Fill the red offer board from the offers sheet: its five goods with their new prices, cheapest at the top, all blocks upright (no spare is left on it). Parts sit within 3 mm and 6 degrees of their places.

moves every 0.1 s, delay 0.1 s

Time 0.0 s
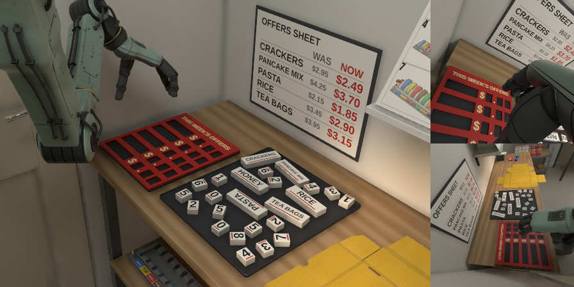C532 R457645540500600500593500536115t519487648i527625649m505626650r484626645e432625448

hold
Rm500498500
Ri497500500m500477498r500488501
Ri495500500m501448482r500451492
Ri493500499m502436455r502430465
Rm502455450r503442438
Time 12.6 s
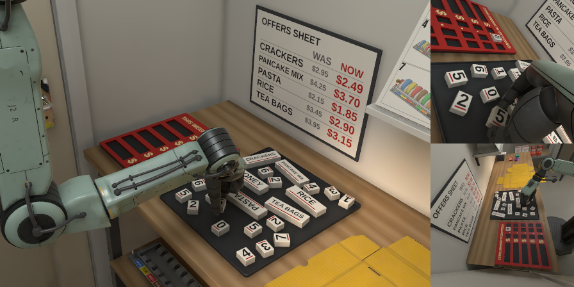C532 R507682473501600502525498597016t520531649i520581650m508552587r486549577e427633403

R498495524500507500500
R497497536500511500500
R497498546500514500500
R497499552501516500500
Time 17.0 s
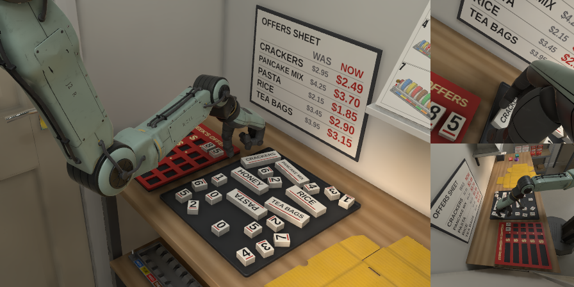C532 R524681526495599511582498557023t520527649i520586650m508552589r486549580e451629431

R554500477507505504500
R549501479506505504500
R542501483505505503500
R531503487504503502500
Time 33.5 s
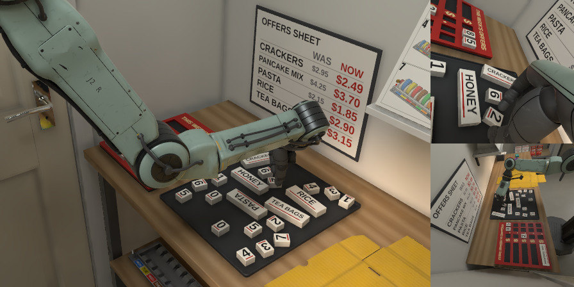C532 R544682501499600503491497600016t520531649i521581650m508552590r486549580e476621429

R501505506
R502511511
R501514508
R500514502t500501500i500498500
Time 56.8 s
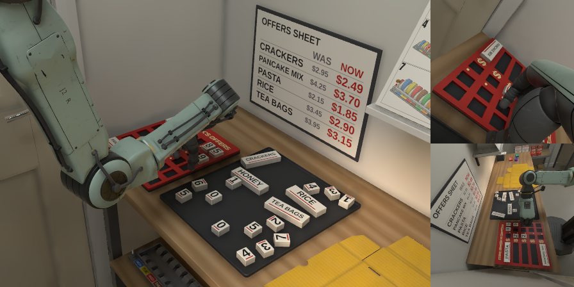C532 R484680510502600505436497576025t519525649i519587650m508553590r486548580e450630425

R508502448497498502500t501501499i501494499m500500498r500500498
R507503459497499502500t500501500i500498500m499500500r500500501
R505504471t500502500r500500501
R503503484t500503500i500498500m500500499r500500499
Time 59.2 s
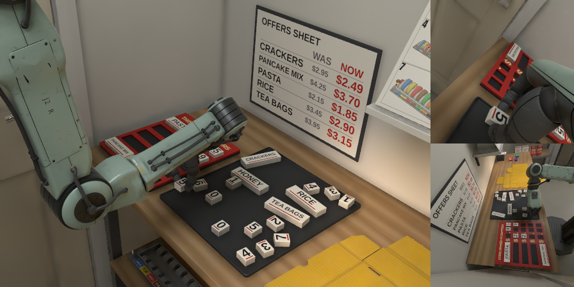C532 R484681491499600502434498575011t520534648i521577650m508552586r487548577e443633415

R483499535500503500500
R482500536500503500500
R484502531501502501500
R489505522501502501500
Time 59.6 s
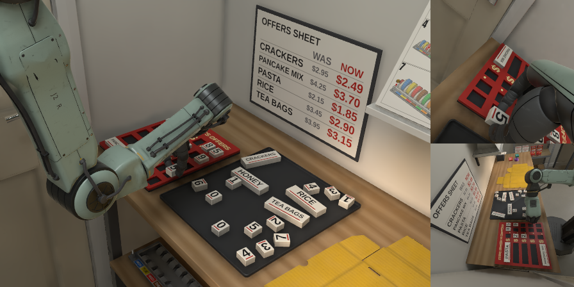C532 R477680506499600500437499578011t520534648i521577650m508552586r487548577e445632419

R494504512
R498502504
hold
R500500500501500500500
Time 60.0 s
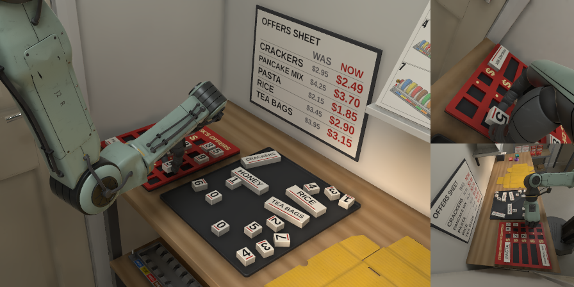C532 R475682511498600501438498579011t520534648i521577650m508552586r487548577e446631422

hold
R500503500501500500500
R500507500502500500500
R500509499
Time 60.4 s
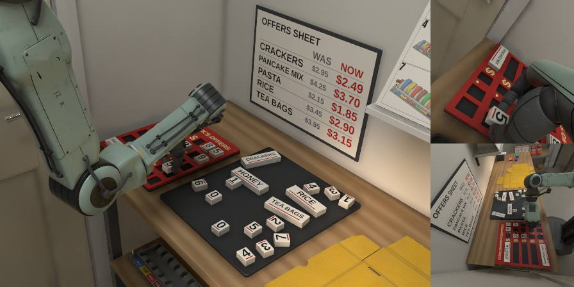C532 R475683511499600502438497579011t520534648i521577650m508552586r487548577e445632422

R500508499501500500500
R500505500
hold
R500501500
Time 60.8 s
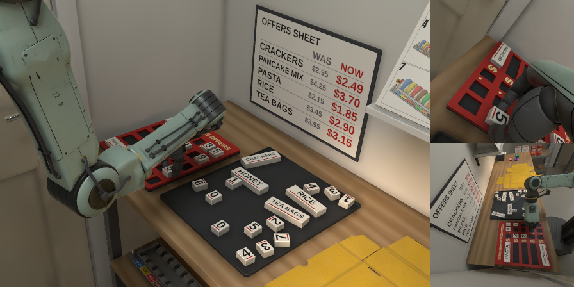C532 R475686511498600504438496579011t520534648i521577650m508552586r487548577e445632421

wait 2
Rt500501500i500499500
Rt500499500i500499500
Ri500501500
Rt500499500
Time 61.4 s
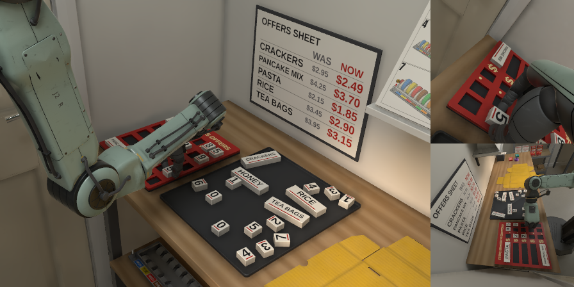C532 R475686511499600504438496579011t520534649i520577650m508552586r487548577e445632421

Rt500499500i500502500
Rt500498500
Rt500497500i499504500m500500501
Rt500498500m500500502r500500502
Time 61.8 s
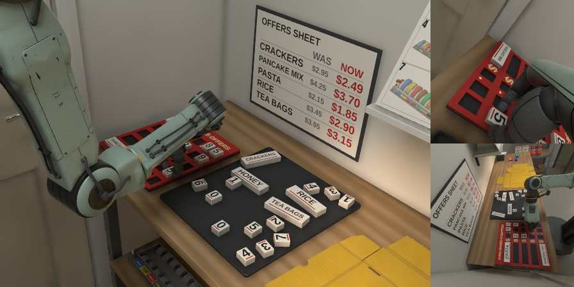C532 R475686511499600504438496579014t519532649i521579650m508552586r487548577e445632421

Rm500500502
Rm500500502r500500502
R500496500
R500489500r500500501
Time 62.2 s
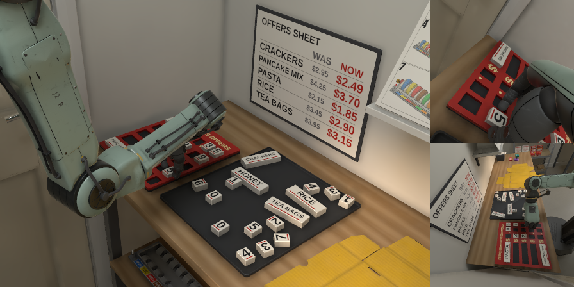C532 R475686511499600504438496579017t519531649i520582650m508552589r487548579e445632421

R502487497
R505490492
R511495483500500499500
R519497473501500498500
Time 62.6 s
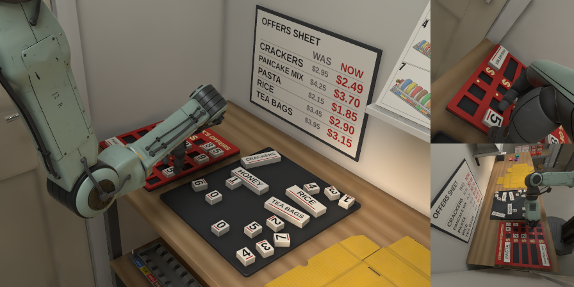C532 R476681509499600504438496579017t519530649i520582650m508552589r487548579e445632420

R524498464501499498500
R529500457501498498500
R532500453501498497500
R531501453501499497500
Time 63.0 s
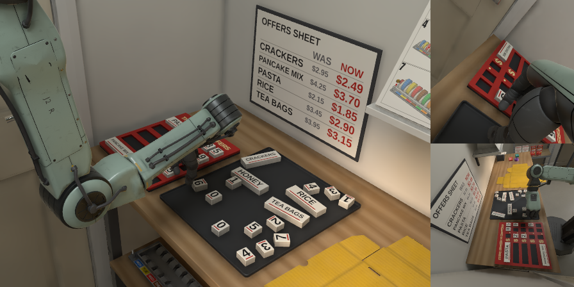C532 R486680494502600506437496578017t519530649i520582650m508552589r487548579e443633414

R531501453501499497500
R532501452501498497500
R530501455500498497500
R527501461499499497500
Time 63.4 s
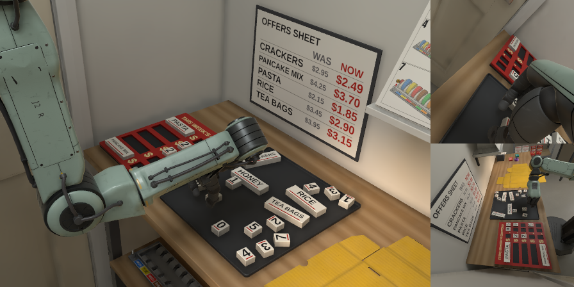C532 R499680472506599510436496576017t519530649i520582650m508552589r487548579e442633410

R521502469499499497500
R515504478
R509503488499500499500
R504501496
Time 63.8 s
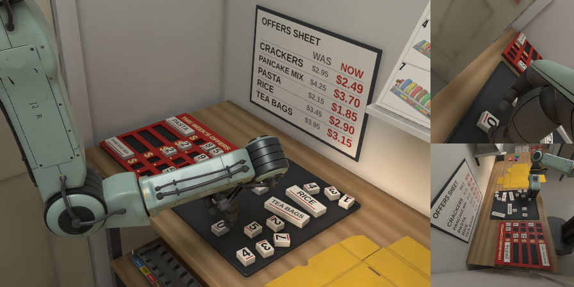C532 R508682457509599511434497575017t519530649i520582650m508552589r487548579e444633409

R501500499
hold
hold
R497506505
